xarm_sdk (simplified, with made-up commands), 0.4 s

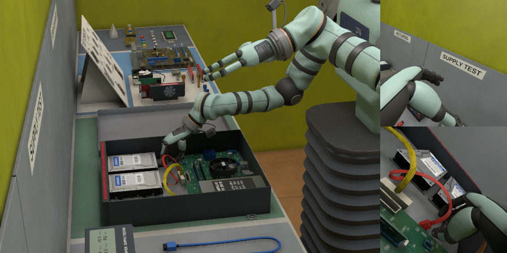R 527 -202 25, 9 0 -100, 100 0 9, 9, tips 12 26 104, 18 62 106, 4 33 101. L 483 296 488, 76 -47 -45, -54 -84 -4, 81, tips 13 10 103, 18 -89 104, 3 -89 105. Base. Camera 705 1477 898, -13 -90 -41, -99 15 -2
right.set_servo_cartesian([527.1, -201.9, 24.8, 175.1, 0.1, 90.1])
right.set_gripper_position(98)
right.move_thumb(11.5, 25.8, 104.5)
right.move_index(18.3, 61.9, 106.0)
right.move_middle(4.2, 33.4, 101.2)
left.set_servo_cartesian([482.6, 295.7, 487.9, -175.3, -62.8, -36.8])
left.set_gripper_position(850)
left.move_thumb(12.7, 10.3, 103.3)
left.move_index(17.8, -89.0, 104.3)
left.move_middle(3.4, -89.5, 105.3)
base.move(0.0, 0.0, 0.0)

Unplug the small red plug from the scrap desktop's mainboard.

right.set_servo_cartesian([521.1, -207.4, 90.6, 172.9, 0.3, 90.0])
right.set_gripper_position(575)
right.move_thumb(13.0, 5.9, 104.5)
right.move_index(17.6, 72.8, 105.3)
right.move_middle(3.6, 81.5, 102.8)
left.set_servo_cartesian([482.7, 295.8, 487.9, -175.4, -62.8, -36.7])
base.move(-0.1, 0.0, 0.0)
